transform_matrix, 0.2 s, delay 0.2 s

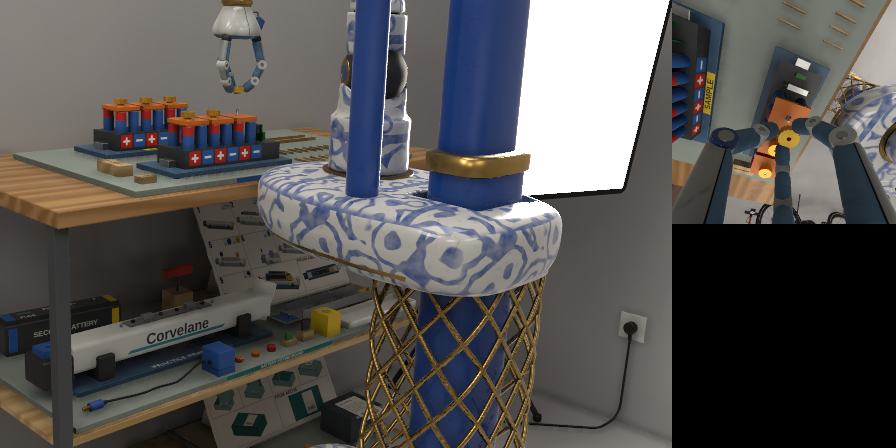R 390 24 1028, -1 -1 -100, -99 16 0, 22, tips 0 -16 145, 18 8 146, -19 9 146. Base. Camera -907 1133 1186, 65 -72 -24, -73 -68 5
matrix: -0.157 -0.988 -0.006 0.390 -0.987 0.158 -0.007 0.024 0.008 0.005 -1.000 1.028; gripper: 0.022; thumb: 0.000 -0.016 0.145; index: 0.018 0.008 0.146; middle: -0.019 0.009 0.146
base: 0.000 0.000 0.000

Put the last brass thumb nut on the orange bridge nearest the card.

matrix: -0.156 -0.988 -0.001 0.390 -0.988 0.156 -0.007 0.024 0.007 0.000 -1.000 1.019; gripper: 0.007; thumb: 0.000 -0.016 0.144; index: 0.012 0.007 0.144; middle: -0.013 0.007 0.144
